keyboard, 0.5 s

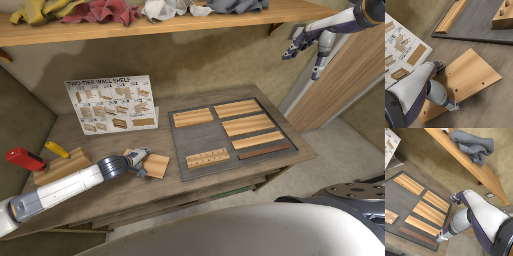R 311 200 388, 0 100 0, -24 0 97, 96, tips 15 -12 123, 21 106 124, 4 106 125, -13 107 122, -28 104 102. L -239 650 277, -1 100 -1, -24 -1 -97, 96, tips 14 5 125, 21 -114 117, 3 -114 122, -13 -114 117, -28 -108 100. Base. Head -14 52. Camera 662, 0 79 62, 100 0 0

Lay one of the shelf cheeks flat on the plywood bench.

L> f1 thumb 1 64 6 index 1 -29 -7 middle -1 -35 -5 ring -1 -13 -5 little 0 -3 -2
